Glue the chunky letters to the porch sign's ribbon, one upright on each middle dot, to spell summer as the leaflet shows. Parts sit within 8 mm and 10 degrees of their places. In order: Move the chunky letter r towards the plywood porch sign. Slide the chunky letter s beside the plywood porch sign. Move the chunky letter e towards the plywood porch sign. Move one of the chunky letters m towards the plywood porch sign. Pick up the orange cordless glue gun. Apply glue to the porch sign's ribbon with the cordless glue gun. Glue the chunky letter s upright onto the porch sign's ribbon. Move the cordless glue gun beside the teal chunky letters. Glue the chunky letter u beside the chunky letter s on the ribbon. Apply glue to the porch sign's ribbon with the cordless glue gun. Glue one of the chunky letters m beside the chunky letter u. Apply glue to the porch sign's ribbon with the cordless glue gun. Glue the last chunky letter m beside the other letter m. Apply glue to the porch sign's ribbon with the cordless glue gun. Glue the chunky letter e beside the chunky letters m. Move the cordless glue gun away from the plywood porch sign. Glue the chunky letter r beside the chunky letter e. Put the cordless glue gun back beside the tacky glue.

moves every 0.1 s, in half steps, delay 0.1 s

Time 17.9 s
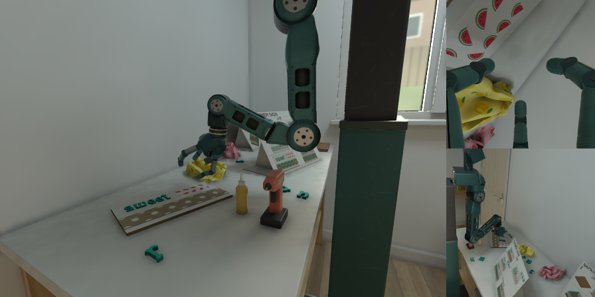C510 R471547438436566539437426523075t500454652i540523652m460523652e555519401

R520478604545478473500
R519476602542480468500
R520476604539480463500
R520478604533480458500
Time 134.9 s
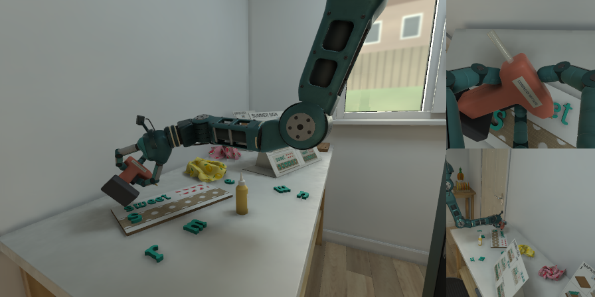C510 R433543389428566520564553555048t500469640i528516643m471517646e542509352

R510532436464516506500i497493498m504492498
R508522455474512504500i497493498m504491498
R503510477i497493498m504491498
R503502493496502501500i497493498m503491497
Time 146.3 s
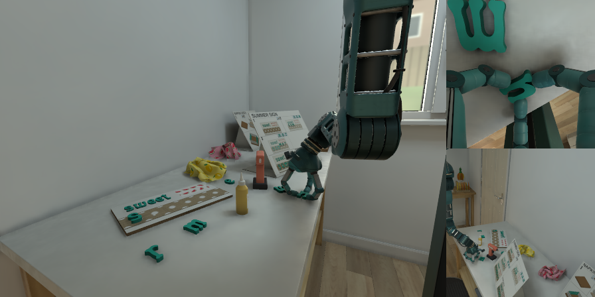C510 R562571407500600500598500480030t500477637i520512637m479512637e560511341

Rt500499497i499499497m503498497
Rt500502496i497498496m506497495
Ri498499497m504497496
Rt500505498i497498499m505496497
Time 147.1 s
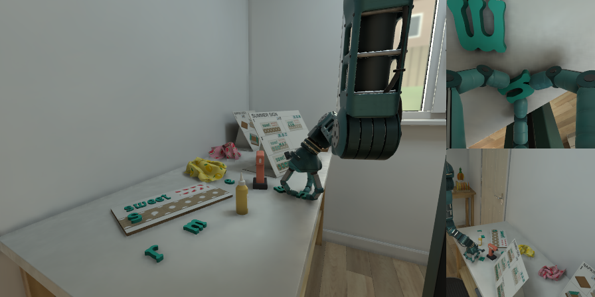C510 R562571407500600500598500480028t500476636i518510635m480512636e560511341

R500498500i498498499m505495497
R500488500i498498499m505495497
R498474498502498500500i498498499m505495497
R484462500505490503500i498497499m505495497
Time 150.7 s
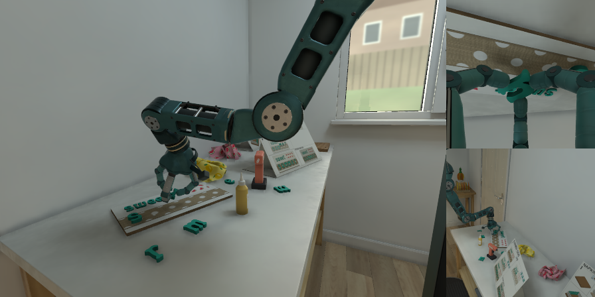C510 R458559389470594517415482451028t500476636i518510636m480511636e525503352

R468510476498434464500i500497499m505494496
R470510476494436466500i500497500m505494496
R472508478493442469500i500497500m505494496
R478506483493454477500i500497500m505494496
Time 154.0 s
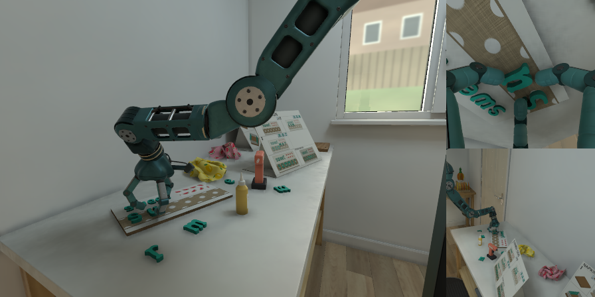C510 R449564381489599498462494408047t500467639i527515639m472516640e512496352

R521462510505520513500i511506511m490506510
R536462514503534522500
R550460520503544530500
R559460524502552536500
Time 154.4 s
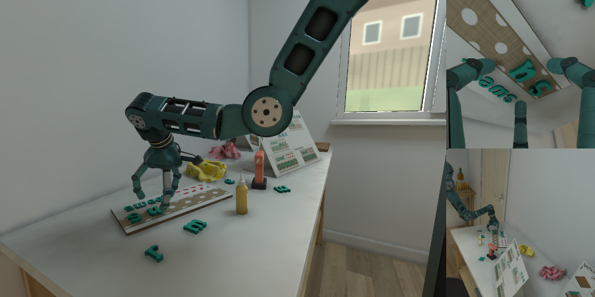C510 R456554384475597505444490418076t500454653i540523652m460523652e524503350

R565460526499558541500
R571460531493560543500
R573460533489560541500
R577464534485560542500
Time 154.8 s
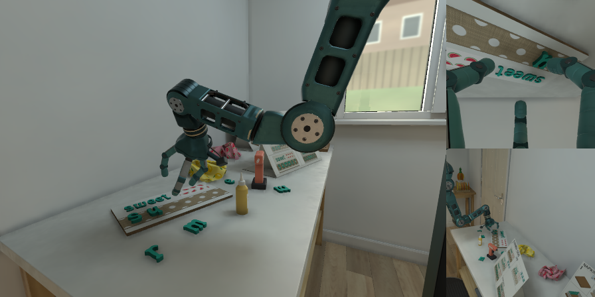C510 R469545391452586518421466448076t500454652i540523652m460523652e542509348

R582468535483560541500
R586474534478558540500
R586478534474556539500
R587484530470556538500
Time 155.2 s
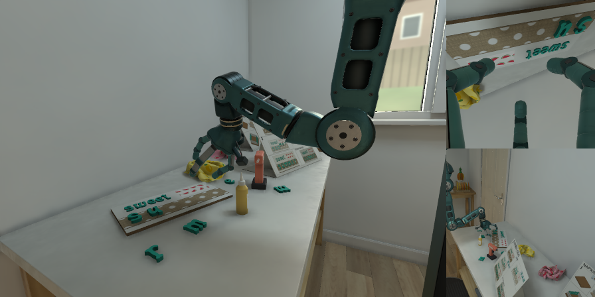C510 R487539398438573529422438490076t500454652i540523652m460523652e558511343

R587488523465556537500
R584492518465552537500
R581496514466550539500
R578500517466550540500
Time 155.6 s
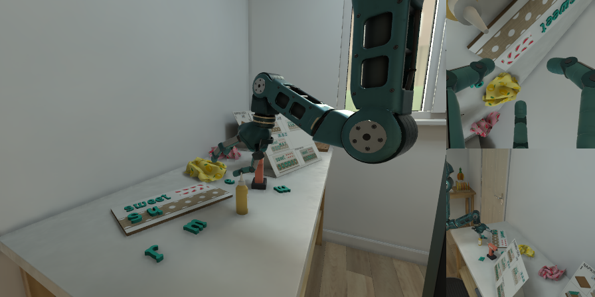C510 R504537403432563537447423535076t500454652i540523652m460523652e565511334

R575504522467548542500
R568508528469546546500
R564514537472544549500
R559520544477540554500
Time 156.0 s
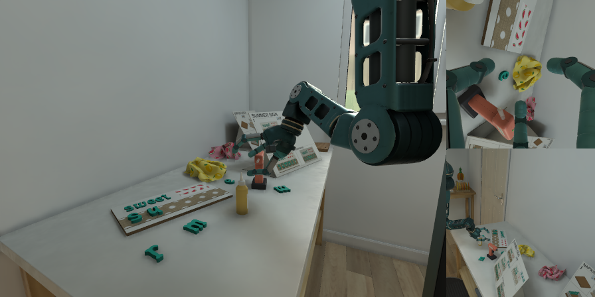C510 R519538408427549548490424564076t500454652i540523652m460523652e561510328

R555524551483538559500
R552530556487532562500m499501501
R549544554485526561500m491505502
R543550556484520557500m481511505
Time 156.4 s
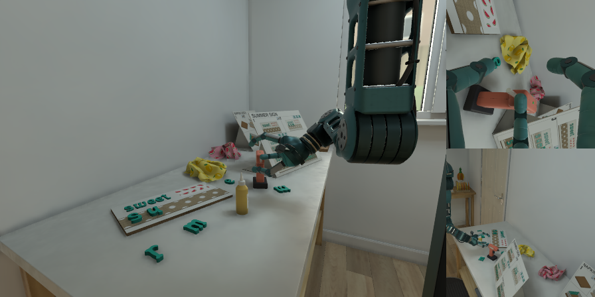C510 R530541419424520562537436567067t500454652i540523652m472516650e558511334

R534532558492512553500m484509503
R525518539494508538500m496502500
R519510520497504525500m501499500
R510504506499502513500
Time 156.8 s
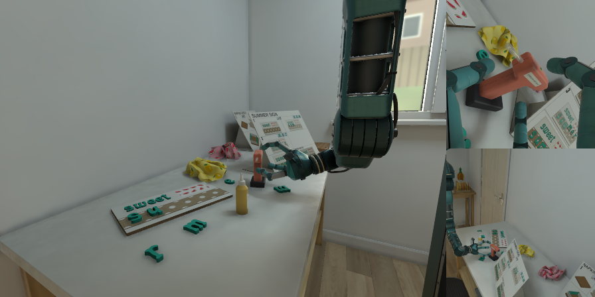C510 R536546428425499567559453566077t500454652i540523652m458524653e563511347

hold
R498502500498500500500
hold
R500500500
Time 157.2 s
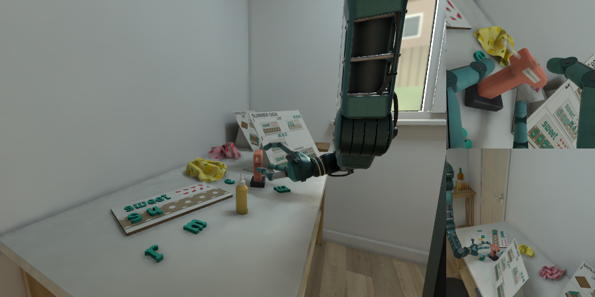C510 R536546429426498567560455566076t500454652i540523652m460523653e564511348

R500498500500498500500t500503499i498499499m503499499
R503500503500490500500t500503500i496498500m504498500
R505502511500478500500t500508499i490494498m510494498
R509502521500470500500t500501500i498499500m502499500
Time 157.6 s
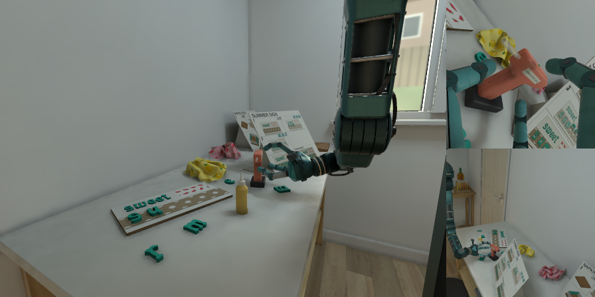C510 R536546429421498561555455570067t500458652i536521652m464521652e566510353

R510500524500464500500t500499499i501501499m499501499
R509500523500464498500
R504498520500466498500
R487498517500476500500t500499500
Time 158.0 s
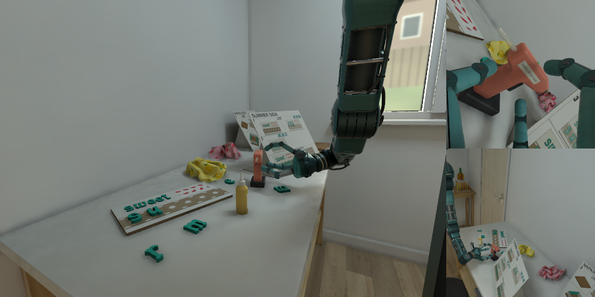C510 R538546433408498540536455581069t500457651i537521651m463521651e575504373

R473498516500488500500
R462502515
R462502515500498498500
R472500511
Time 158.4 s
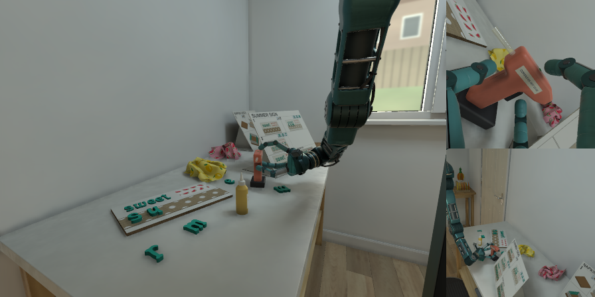C510 R531546436406498534531455584070t500457651i537521651m463521651e574501380

R483500506
R492500502
hold
hold
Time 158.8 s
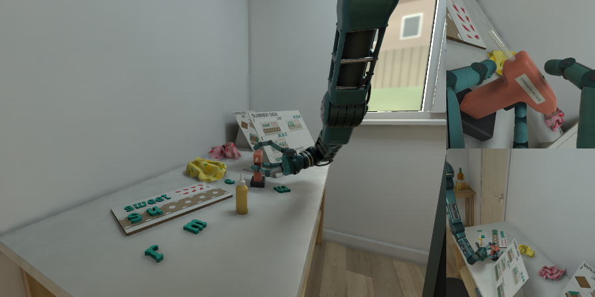C510 R529546437406498534531455584070t500457651i537521651m463521651e573501381

hold
Rt500505493i496498493m504498493
hold
Rt500505493i496498493m504498493
Rt500504494i496498493m504498493
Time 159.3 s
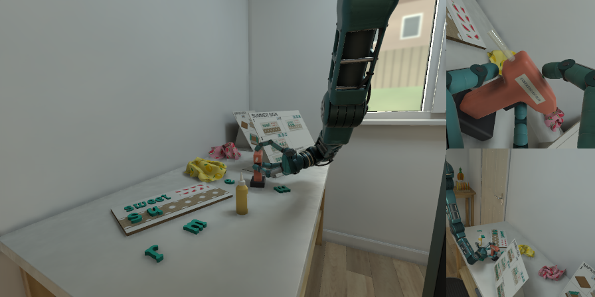C510 R529546437406498534531455584059t500462644i533519644m467519645e573501381

Ri496498493m500500501
Rt500502497i500500501m499501502
Rt500502498i501500503
Rt500502498
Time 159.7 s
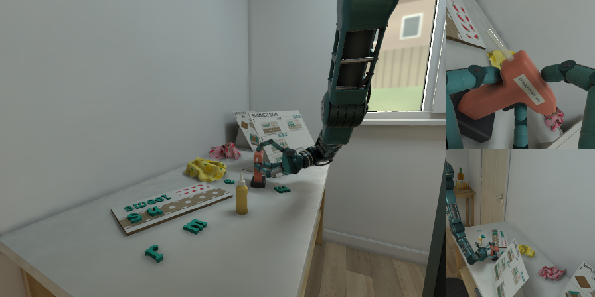C510 R529546437406498534531454584057t500465640i532518641m467519644e573501381

Rt500503497
hold
Rt500501501i498499499m502499499
Rt500501503i493496498m507496498
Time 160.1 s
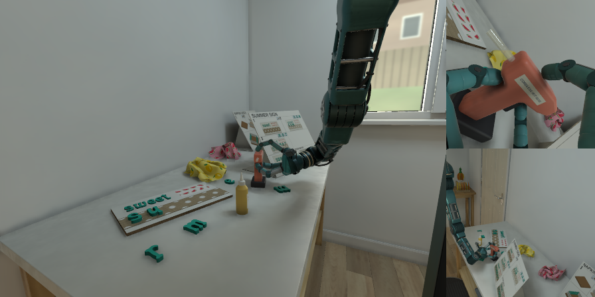C510 R529546437406498534531455584055t500468637i532519643m467519645e573501381

Rt500504501i489493496m512493496
Rt500506499i488493496m512493496
Rt500507498
Rm508495497
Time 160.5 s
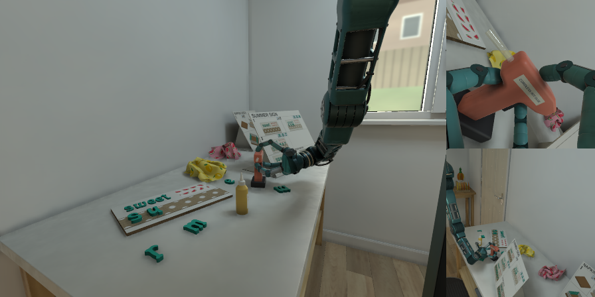C510 R529546437406498534531454584049t500469639i530517642m471517644e573501381

Rt500506497
hold
Ri490493496
R500496500i491493496m507495497
R500484500i491493496m507495497
R496476499500502500500i492493496m507495497
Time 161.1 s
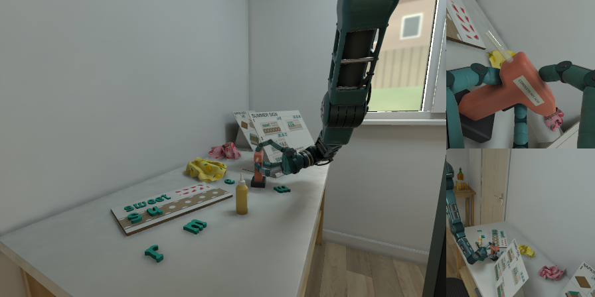C510 R529544437406499534531455584048t500468639i528516642m472516643e572502379

R489474496502504498500t500507497i494494498m506495498
R473474490503506493500i494494498m506495498
R457474483503508487500t500508496i495494498m506495498
R439476475502510483500i495494497m506495498
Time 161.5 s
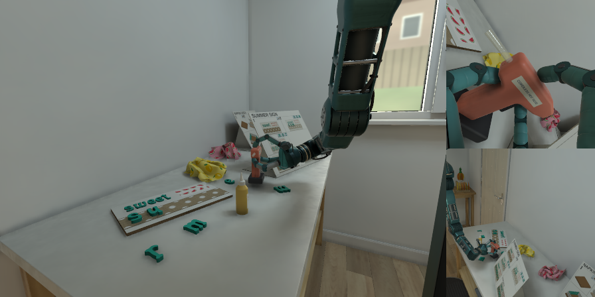C510 R525540436407502537532453582048t500468639i528516642m471516644e569505372

R423476468501514479500i495494497m506494498
R413476458497514476500i495494498m505494498
R408478449492512475500i496494498m505494498
R413482442485508477500i496493498m505494498
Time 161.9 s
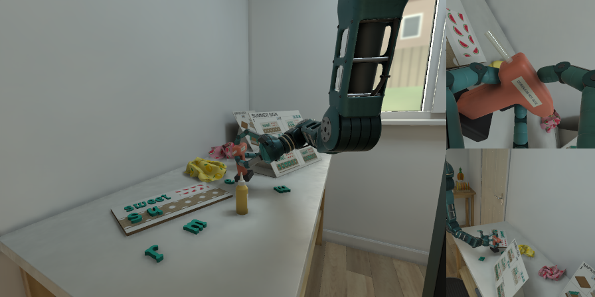C510 R508536429413518545531449580048t500468639i528516642m471517644e562511354

R418488437475506479500i496493498m505493498
R424494435469502480500i496493498m505493498
R425498433465500481500i496493498m505493498
R425502433463500482500i497493498m505493498
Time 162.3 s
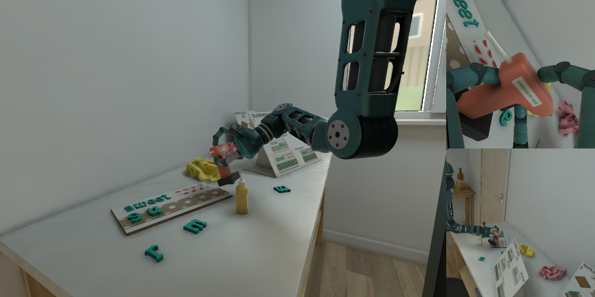C510 R489535414420543541526463589048t500468639i528516642m471517644e560511343

R427506432463500482500i497493498m504493497
R434506437466500485500i497493498m504493497
R447506446473500490500i497493498m504493497
R463506463480500494500i497493499m504493498
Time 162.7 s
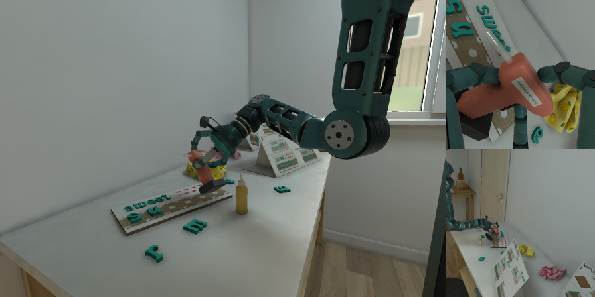C510 R476537400426560530524482595048t500468639i528516642m471517644e558511345

Ri497493499m504493498
Ri498493499m503492498
Rt500509495i497493498m504492497
R500498500i497493498m504492497
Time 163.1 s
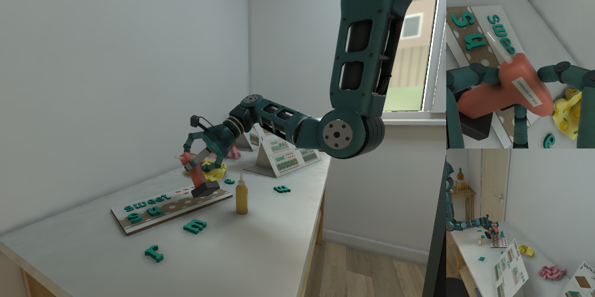C510 R474538398426562527524486596048t500468639i528516642m471517644e557511346

R500498498500500498500t500508496i497493498m503492497 B500500496
Ri497493498m503492497 B500500483
R502498502i497493498m503492497 B500500464
Ri497493498m504492498 B500500447
